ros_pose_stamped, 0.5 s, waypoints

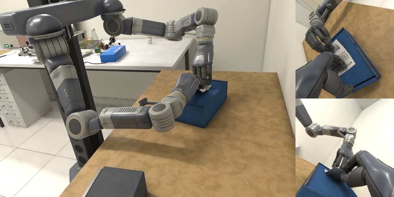R 554 -43 875, 12 84 -53, 8 52 85, 0, tips 14 43 123, 20 53 125, 4 54 125, -12 50 121, -28 51 109. L 566 69 862, 14 21 -97, 8 97 22, 47, tips 15 -15 125, 21 -77 125, 4 -78 126, -12 -78 122, -27 -81 110. Base. Camera 788 -777 1246, -45 77 -46, 89 44 -12
right_pose: {position: {x: 0.5542, y: -0.0434, z: 0.8748}, orientation: {x: 0.062, y: 0.872, z: 0.485, w: 0.033}}
right_gripper: {position: 0.0000}
right_thumb: {thumb_x: 0.0145, thumb_y: 0.0429, thumb_z: 0.1230}
right_index: {index_x: 0.0204, index_y: 0.0534, index_z: 0.1251}
right_middle: {middle_x: 0.0042, middle_y: 0.0544, middle_z: 0.1254}
right_ring: {ring_x: -0.0121, ring_y: 0.0502, ring_z: 0.1206}
right_little: {little_x: -0.0276, little_y: 0.0505, little_z: 0.1094}
left_pose: {position: {x: 0.5659, y: 0.0695, z: 0.8619}, orientation: {x: 0.049, y: 0.991, z: 0.109, w: 0.067}}
left_gripper: {position: 0.0471}
left_thumb: {thumb_x: 0.0153, thumb_y: -0.0152, thumb_z: 0.1245}
left_index: {index_x: 0.0207, index_y: -0.0769, index_z: 0.1253}
left_middle: {middle_x: 0.0042, middle_y: -0.0778, middle_z: 0.1257}
left_ring: {ring_x: -0.0122, ring_y: -0.0782, ring_z: 0.1218}
left_little: {little_x: -0.0271, little_y: -0.0806, little_z: 0.1095}
base: {forward: 0.0000, left: 0.0000, turn_left: 0.000}

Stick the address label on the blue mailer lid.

right_pose: {position: {x: 0.5547, y: -0.0424, z: 0.8749}, orientation: {x: 0.063, y: 0.872, z: 0.485, w: 0.033}}
right_thumb: {thumb_x: 0.0154, thumb_y: 0.0540, thumb_z: 0.1189}
right_index: {index_x: 0.0201, index_y: 0.0472, index_z: 0.1226}
right_middle: {middle_x: 0.0045, middle_y: 0.0494, middle_z: 0.1230}
left_pose: {position: {x: 0.5649, y: 0.0642, z: 0.8655}, orientation: {x: 0.049, y: 0.990, z: 0.114, w: 0.066}}
left_gripper: {position: 0.0476}
left_thumb: {thumb_x: 0.0156, thumb_y: -0.0155, thumb_z: 0.1245}
left_index: {index_x: 0.0209, index_y: -0.0782, index_z: 0.1256}
left_middle: {middle_x: 0.0038, middle_y: -0.0776, middle_z: 0.1257}
left_ring: {ring_x: -0.0122, ring_y: -0.0785, ring_z: 0.1218}
left_little: {little_x: -0.0271, little_y: -0.0808, little_z: 0.1095}
base: {forward: -0.0001, left: 0.0000, turn_left: 0.000}
